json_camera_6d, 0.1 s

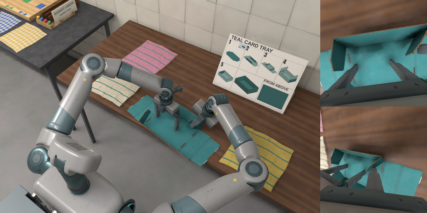R 165 91 1473, -31 42 85, 66 74 -12, 0. L 37 79 1552, 4 64 77, 73 51 -46, 120. Base. Camera 1257, -4 -64 -77
{"right": {"position": [0.165, 0.091, 1.473], "rotation": [0.684, -0.522, 0.510, 0.658, 0.743, -0.122], "gripper": 0.000}, "left": {"position": [0.037, 0.079, 1.552], "rotation": [0.681, -0.581, 0.446, 0.731, 0.506, -0.459], "gripper": 0.120}, "base": [0.000, 0.000, 0.000]}

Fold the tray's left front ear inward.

{"right": {"position": [0.170, 0.107, 1.431], "rotation": [0.684, -0.564, 0.464, 0.676, 0.728, -0.111], "gripper": 0.000}, "left": {"position": [0.036, 0.084, 1.558], "rotation": [0.681, -0.578, 0.448, 0.731, 0.506, -0.458], "gripper": 0.120}, "base": [0.000, 0.000, 0.000]}
